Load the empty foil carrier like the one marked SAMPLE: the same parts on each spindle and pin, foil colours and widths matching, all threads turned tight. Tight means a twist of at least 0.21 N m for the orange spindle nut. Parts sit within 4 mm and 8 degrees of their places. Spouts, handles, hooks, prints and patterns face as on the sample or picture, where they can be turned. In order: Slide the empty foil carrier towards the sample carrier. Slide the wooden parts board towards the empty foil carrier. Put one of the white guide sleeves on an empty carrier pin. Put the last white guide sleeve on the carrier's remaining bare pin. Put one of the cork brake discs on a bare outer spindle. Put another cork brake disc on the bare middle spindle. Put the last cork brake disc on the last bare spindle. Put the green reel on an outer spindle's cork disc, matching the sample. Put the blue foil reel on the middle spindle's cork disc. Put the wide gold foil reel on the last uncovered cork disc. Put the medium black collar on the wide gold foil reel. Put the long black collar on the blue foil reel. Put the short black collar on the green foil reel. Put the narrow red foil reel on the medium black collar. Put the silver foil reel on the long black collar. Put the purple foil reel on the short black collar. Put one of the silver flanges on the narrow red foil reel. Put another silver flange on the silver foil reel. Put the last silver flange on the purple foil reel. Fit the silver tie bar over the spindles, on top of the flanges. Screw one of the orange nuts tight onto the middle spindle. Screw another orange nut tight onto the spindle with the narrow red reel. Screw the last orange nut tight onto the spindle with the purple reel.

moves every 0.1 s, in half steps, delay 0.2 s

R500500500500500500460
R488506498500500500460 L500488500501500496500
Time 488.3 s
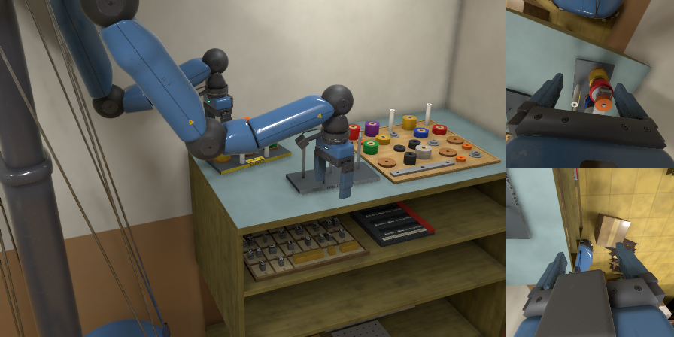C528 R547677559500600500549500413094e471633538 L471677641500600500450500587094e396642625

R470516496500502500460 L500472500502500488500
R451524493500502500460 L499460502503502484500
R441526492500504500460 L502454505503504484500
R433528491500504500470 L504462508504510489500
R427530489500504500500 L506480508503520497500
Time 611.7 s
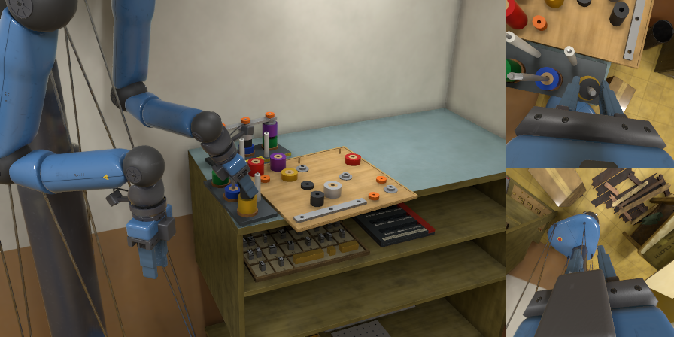C528 R449677475500600500466500406030e375628502 L495685572542588524549500413044e413632613

hold
hold
L504482501
L513464504
L539452510500496500500
L565452518500494500500
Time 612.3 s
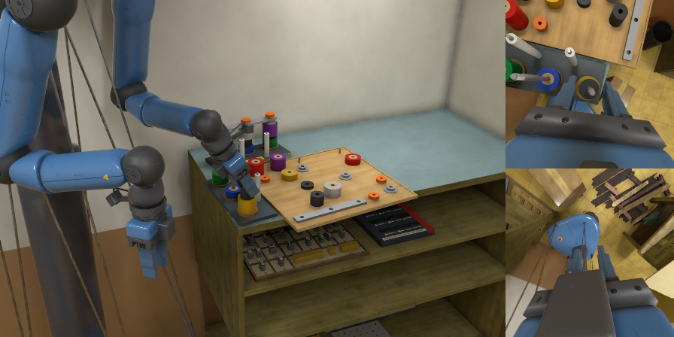C528 R449677475500600500466500406030e375628502 L496682572542588524549500413049e413632613

L587466523500494500500
L599484527500492500500
L600508527500492500500
L596530528500492500500
L590546526501492498500
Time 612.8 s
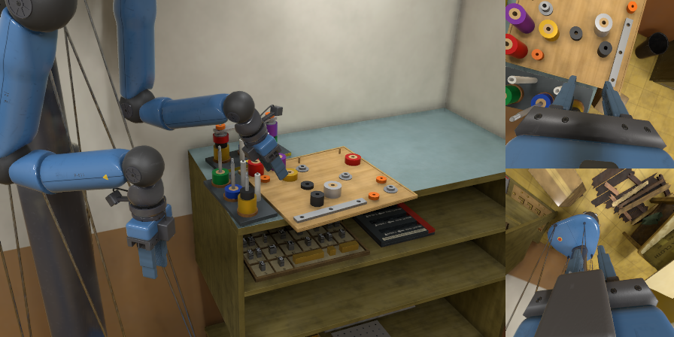C528 R449677475500600500466500406030e375628502 L519675578540588526555500417049e425636598

L583552522501492498500
L568550517500494500500
L553542512500496500500
L535530509
L520518504501498498500
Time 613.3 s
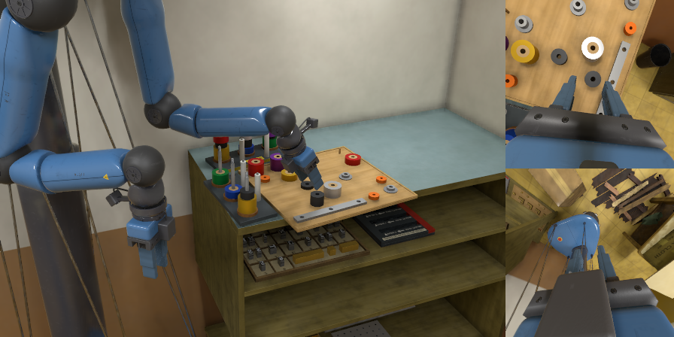C528 R449677475500600500466500406030e375628502 L540688584538588529560500420049e441636592

L510508503
hold
hold
hold
hold
L499518497
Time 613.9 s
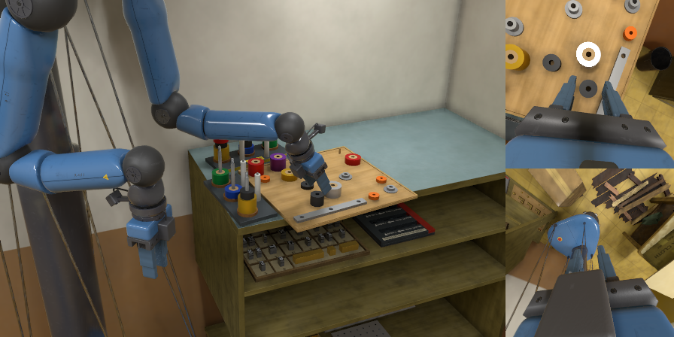C528 R449677475500600500466500406030e375628502 L543690585538588529561500421049e444636591

L497534497
L498534499
L500524500
L500514500
hold
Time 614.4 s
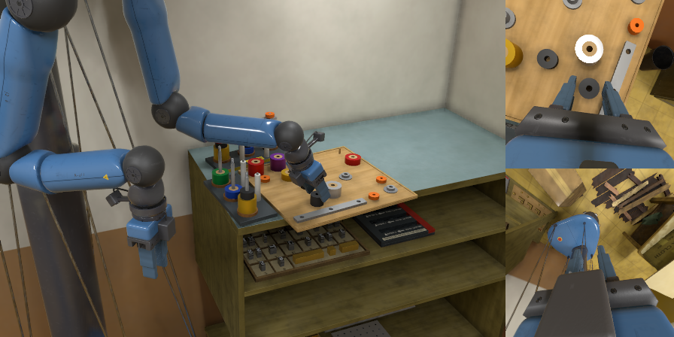C528 R449677475500600500466500406030e375628502 L542697585538588529561500421049e444636591

hold
L500498500500500500482
hold
hold
hold
hold
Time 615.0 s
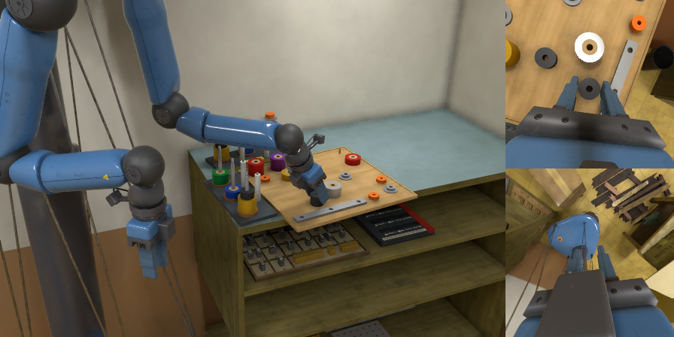C528 R449677475500600500466500406030e375628502 L542698585538588529561500421037e444636591

hold
L498500499500500500492
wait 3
L497484501
L493464502
L482444503499496502500
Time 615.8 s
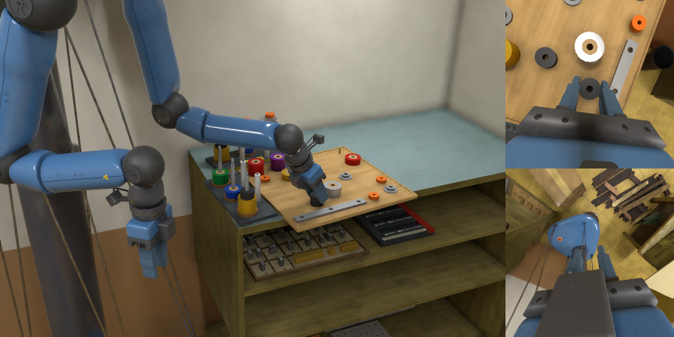C528 R449677475500600500466500406030e375628502 L542697585538588529561500421037e444636591

L470426503499492502500
L458418506502492501500
L450418507502490501500
L439424508500488500500
L427432511500488500500
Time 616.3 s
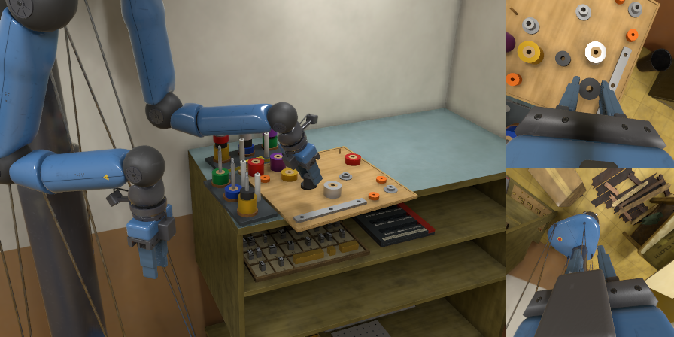C528 R449677475500600500466500406030e375628502 L535679586536588531565500424037e437636593

L417448512500488500500
L410462512502488501500
L403476514501488503500
L402490513499488502500
L403498514500488500500
